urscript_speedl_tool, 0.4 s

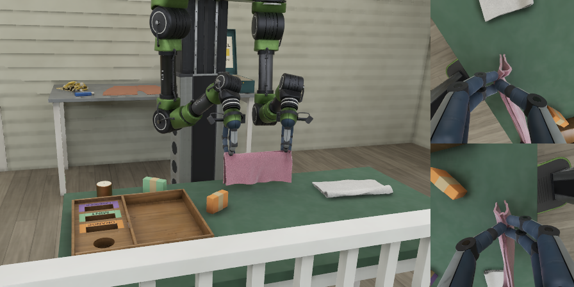R 67 426 1358, 0 100 -1, -23 1 97, 0, tips 0 -2 143, 12 15 144, -12 11 147. L 267 426 1405, 0 100 -1, -19 -1 -98, 0, tips 0 -3 141, 12 -15 146, -12 -14 145. Base. Camera 575, 1 28 96, 100 -3 0

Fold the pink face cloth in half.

speedl(in_tool([-0.002, -0.154, 0.077, 0.00, -0.01, 0.00]), a=5) # right
rq_move(255) # right
set_thumb([0.000, 0.000, 0.000]) # right
set_index([0.000, 0.000, 0.000]) # right
set_middle([0.000, 0.000, 0.000]) # right
speedl(in_tool([0.063, 0.139, 0.077, 0.00, 0.00, 0.00]), a=5) # left
rq_move(255) # left
set_thumb([0.000, 0.000, 0.000]) # left
set_index([0.000, 0.003, -0.001]) # left
set_middle([0.000, 0.000, 0.000]) # left
set_base([0.000, 0.000, 0.000])
